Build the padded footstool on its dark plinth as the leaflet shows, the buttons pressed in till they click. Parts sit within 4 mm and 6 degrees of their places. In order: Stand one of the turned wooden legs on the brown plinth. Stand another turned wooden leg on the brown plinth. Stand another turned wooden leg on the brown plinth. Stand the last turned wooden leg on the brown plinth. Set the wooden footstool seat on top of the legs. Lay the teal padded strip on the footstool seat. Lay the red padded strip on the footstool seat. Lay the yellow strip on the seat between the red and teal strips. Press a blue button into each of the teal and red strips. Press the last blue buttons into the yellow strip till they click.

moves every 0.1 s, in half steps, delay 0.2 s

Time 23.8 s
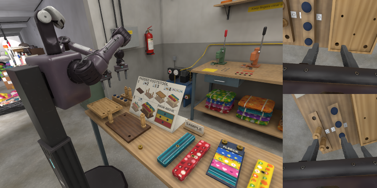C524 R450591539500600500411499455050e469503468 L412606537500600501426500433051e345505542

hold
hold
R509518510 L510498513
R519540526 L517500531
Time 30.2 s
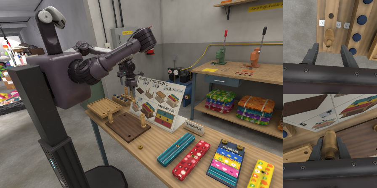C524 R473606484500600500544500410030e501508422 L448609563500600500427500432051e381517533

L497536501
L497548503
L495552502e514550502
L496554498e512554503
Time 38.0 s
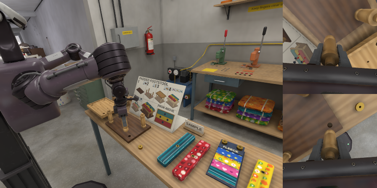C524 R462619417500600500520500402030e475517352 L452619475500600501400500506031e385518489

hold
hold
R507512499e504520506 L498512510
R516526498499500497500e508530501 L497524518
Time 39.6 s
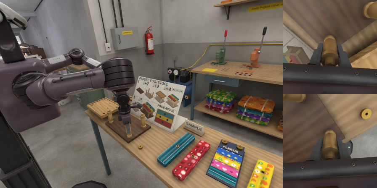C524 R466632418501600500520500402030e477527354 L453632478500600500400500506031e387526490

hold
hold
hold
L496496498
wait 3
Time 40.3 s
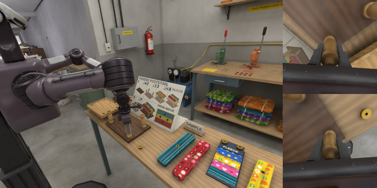C524 R466632418501600500520500402030e477528354 L452632478500600500400500506031e387526490

R496500498500500500517 L498498499500500500517
hold
hold
hold
hold
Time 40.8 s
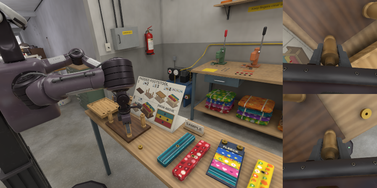C524 R466632418501600501520500402032e477528354 L452632478500600501400500506031e387526489

hold
R497488501 L496488500
R497468501 L496470500
R497450501 L496450500
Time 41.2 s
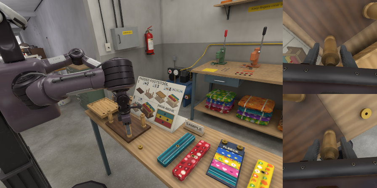C524 R466632418501600500520500402047e477528354 L453632478500600501400500506048e387526489

R497438501 L496438500
R491430511500498500493 L485434509500504500493
R484428532500492500500 L467436525500510500500e468454519
R473444558497488501500 L446456544500516500500e454458532
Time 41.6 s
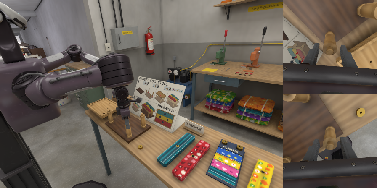C524 R466621418501600501520500402047e476524351 L452621478500600501400500506048e385521490

R461470581497484501500 L431488560500520500500e445474542
R454492591500480500500 L421508566497524501500e442488545
R454502591500480500500 L421512566497524501500
R452510586500480500500e481498601 L423512563500524500500e435508546
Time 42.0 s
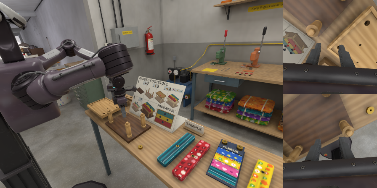C524 R458611435500600500533500405040e475517368 L438614491500600500402500522041e370511500

R449516583502480501500e473502597 L424510561500524500500e429522548
R448522580502482501500 L421510562500524500500e429526544
R446526579500482500500 L420512564500526500500e427528538
R446528579500480500500 L420514564502526501500e427532534
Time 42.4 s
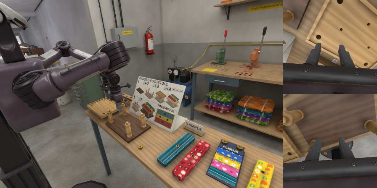C524 R449614452500600500545500411040e471517384 L424617503500600500407500537041e358513508

R447528577502480501500 L422514560502524501500e428530526
R450528576503480499500 L423514558500524500500e429520518
R451528575503482499500 L420516555500524500500e431526514
R454522567502484501500 L421518553500524500500e435524509
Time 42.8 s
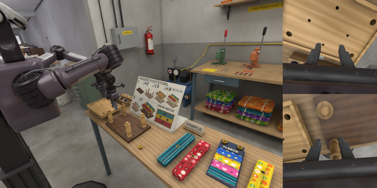C524 R437621470500600499558500418040e462521404 L406620518500600500416500554041e340518516

R462518553500486500500 L421520551500526500500e437518504
R478512532500490500500 L432516547502522501500e447522501
R493504510502496501500 L446512535502518501500e461524501
R501498498 L465506522500512500500
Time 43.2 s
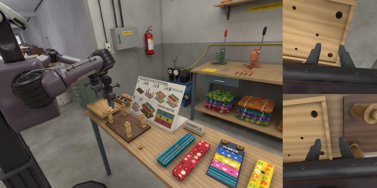C524 R428626484500600499567499426040e450526418 L389625530501600499428501569041e324523518

L486500507
hold
hold
hold
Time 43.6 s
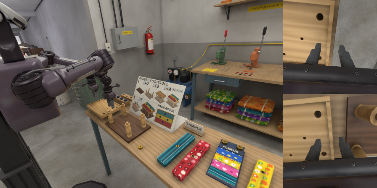C524 R428626485500600500567500426040e448526419 L382626535501600499433501574041e316526518

hold
hold
R501498494 L502498494
R503498493
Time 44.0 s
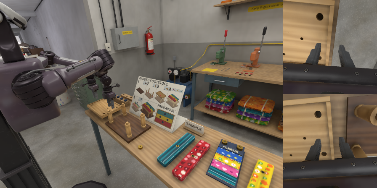C524 R428626485500600500567500426040e448526419 L382626535501600499433501574041e316526518

hold
hold
hold
R498518495501502498500 L499514497501500503500
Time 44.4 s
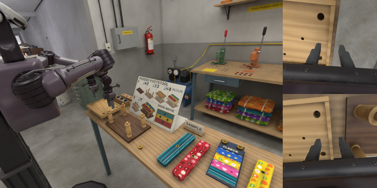C524 R428626484500600500567500426040e449526419 L383626534501600499433501574041e317526518

R496534494 L498532495
R498540495 L498538495502502501500e511528505
R500534496 L499532497e509528504
R499520497 L499518497
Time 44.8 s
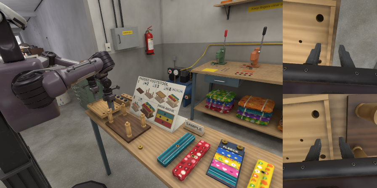C524 R428631484500600500567500426040e449529420 L383631534499600500433500574041e318527518

R499504497
L500498496
hold
R500498496500500500460 L499498497500500500460
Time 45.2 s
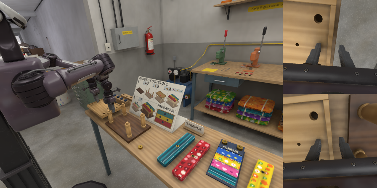C524 R428635484500600500567500426040e448531420 L383635534500600500433500575041e319531519

hold
R499498497
hold
hold
hold
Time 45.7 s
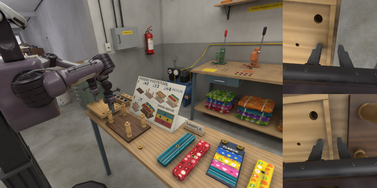C524 R428635484500600500567500426024e448531420 L383635534500600500433500575030e318531519

hold
hold
R500496496 L499494497
R500478496 L499478497
R502454496 L502454496
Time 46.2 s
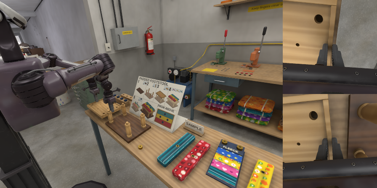C524 R428635484500600500567500426009e448531420 L383635534500600500433500574010e318531519

R506430492 L504428491
R510414482 L510412482
R524408469 L524408469
R536412457 L536412457e524456495
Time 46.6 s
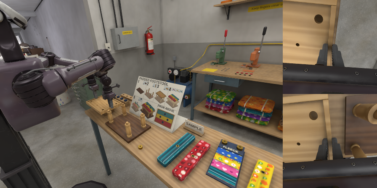C524 R428624483500600500567500426009e450526418 L383624533500600500433500574010e316528518

R547422446e535450443 L546420448e540448493
R552432440e529442438 L552430440e547448492
R559452429e528452434 L558452431e559454490
R561474424e533474427 L562474426e567468492
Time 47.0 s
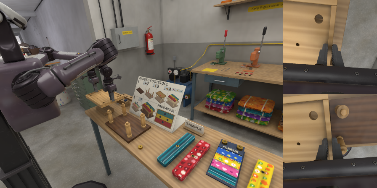C524 R438604472500600501567500426009e459511404 L393604522499600500433499574010e322516516

R567490420e536490426 L565490424e576486491
R570502419e534498425 L569502421e582484487
R570506419e529502428 L569506421e586480478
R567506420e524504428 L568506423e585486475
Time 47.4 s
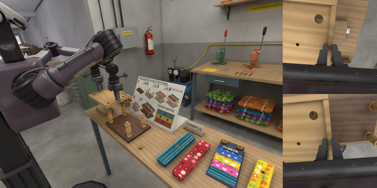C524 R453602456500600501567500426009e467507386 L408601506499600500433499574010e338511514

R565506419e520506428 L566504422e585498473
R567504420e515506428 L568504423e584506471
R567506420e514516428 L568506423e587510465
R567506420497502501500 L567508424e583510459
